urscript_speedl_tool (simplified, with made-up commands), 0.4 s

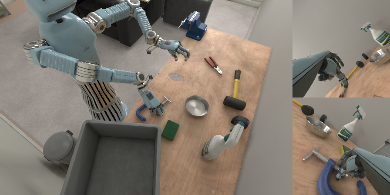R 58 852 407, 1 100 -1, 62 -1 -79, 33, tips 17 65 127, 25 114 127, 7 114 127, -9 63 72, -21 61 62. L 224 690 705, 52 84 -18, -71 53 46, 60, tips 16 -51 128, 26 -128 127, 6 -128 127, -9 -63 71, -21 -61 62. Camera 867, -1 86 51, 100 1 0

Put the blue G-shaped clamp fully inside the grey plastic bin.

right: speedl(in_tool([0.000, -0.001, 0.002, 0.00, 0.00, 0.00]), a=5)
right: rq_move(219)
right: set_thumb([0.002, 0.018, -0.003])
right: set_index([0.000, -0.016, -0.001])
right: set_middle([0.000, -0.017, 0.000])
right: set_ring([0.000, 0.000, 0.000])
right: set_little([0.000, 0.000, 0.000])
left: speedl(in_tool([0.000, 0.000, 0.000, 0.00, 0.00, 0.00]), a=5)
left: rq_move(113)
left: set_thumb([0.000, 0.000, 0.000])
left: set_index([0.000, 0.000, 0.000])
left: set_middle([0.000, 0.000, 0.000])
left: set_ring([0.000, 0.000, 0.000])
left: set_little([0.000, 0.000, 0.000])
